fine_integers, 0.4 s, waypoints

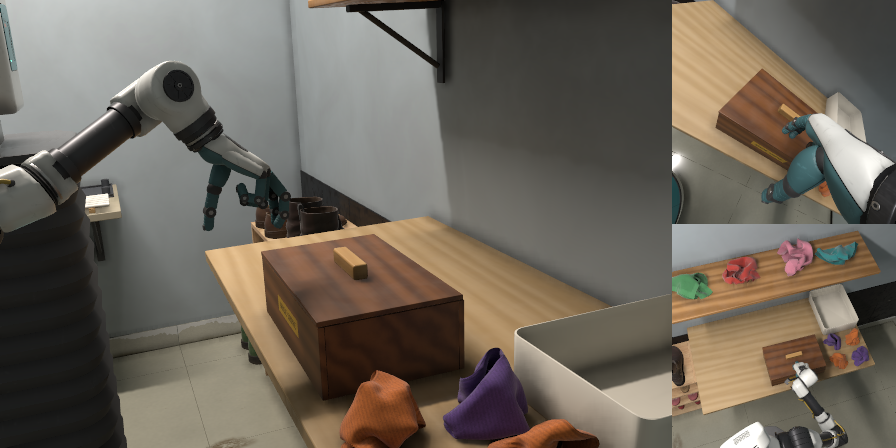R 382 -319 215, -8 1 -100, 100 -2 -8, 90, tips 15 -5 125, 23 99 125, 6 99 125, -10 40 66, -21 39 59. Base. Camera 211 -1289 476, 30 91 -27, 94 -33 -6
38248,-31949,21457,-21980,-21543,839,8975,1518,-549,12453,2329,9910,12518,605,9943,12493,-1003,3978,6557,-2134,3879,5942,0,0,0

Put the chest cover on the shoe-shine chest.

37966,-31920,21557,-21980,-21554,851,8995,1525,-553,12403,2324,9926,12515,599,9946,12489,-1008,3983,6512,-2103,3892,5864,59,3,2
